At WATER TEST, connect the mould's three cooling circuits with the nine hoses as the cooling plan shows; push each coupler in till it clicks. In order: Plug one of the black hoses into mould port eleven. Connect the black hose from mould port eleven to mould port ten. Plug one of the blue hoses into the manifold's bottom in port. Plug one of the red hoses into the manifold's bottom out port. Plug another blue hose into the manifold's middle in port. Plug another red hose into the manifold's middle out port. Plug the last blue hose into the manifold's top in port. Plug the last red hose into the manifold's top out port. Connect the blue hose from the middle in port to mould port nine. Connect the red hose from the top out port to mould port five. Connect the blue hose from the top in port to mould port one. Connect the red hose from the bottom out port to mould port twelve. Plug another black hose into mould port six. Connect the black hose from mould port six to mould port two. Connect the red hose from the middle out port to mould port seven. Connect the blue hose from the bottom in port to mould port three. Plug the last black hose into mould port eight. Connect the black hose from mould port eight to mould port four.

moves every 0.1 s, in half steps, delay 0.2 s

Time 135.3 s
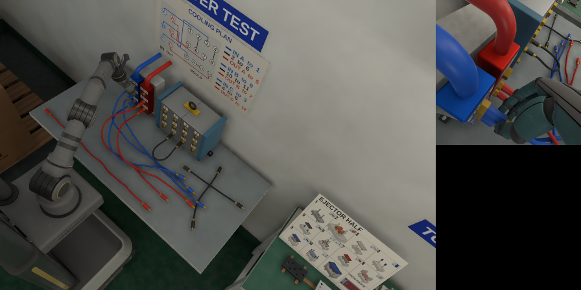C558 R456806499488588546569541440010t511527604i519551606m504549605e431743414

R500500497
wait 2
Rt501512496i498491497m500496498
Rt499500500i499500500m500499500
Rt500499500i500501500m500501500
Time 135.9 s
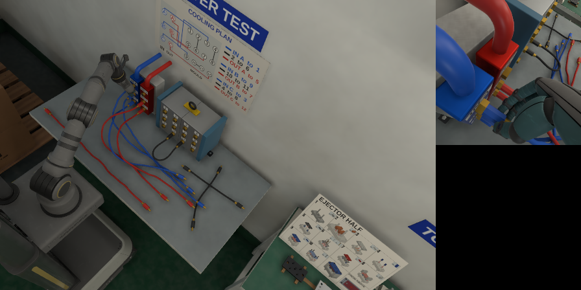C558 R456806498488588547570541441012t512525605i519552606m504549605e431741413

Rt500499500i501502500m500502500
Rt500499500i501502500m500503500
Rt500498500i500503500m500503500
Rt500494500i499506500m500507500
Rt500495500i499505499
Rt500498500i499502499
Rt500501500m499502500
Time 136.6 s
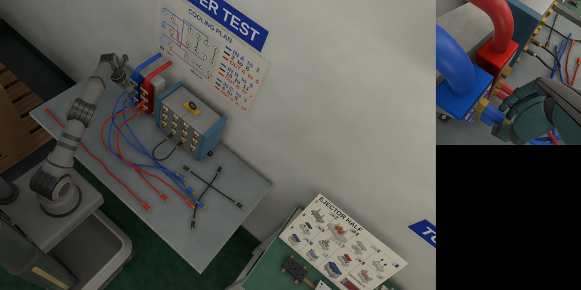C558 R455806498488588547570541441022t512521605i519557606m504555605e431741413

R495488491
R484466480i499500500
R461450459499490496500
R434448439496474493500
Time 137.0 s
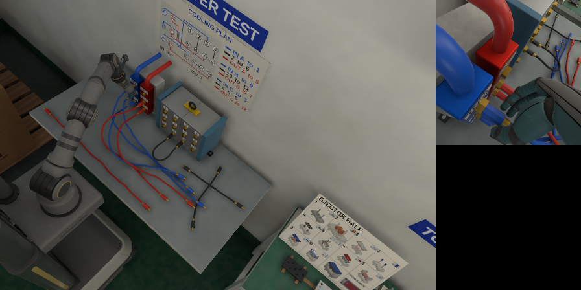C558 R455805498488588547570541441024t512521605i518558605m503558605e431739412

R401464431492458488500
R376486439489446486500
R360504457489438483500
R352514472491432481500
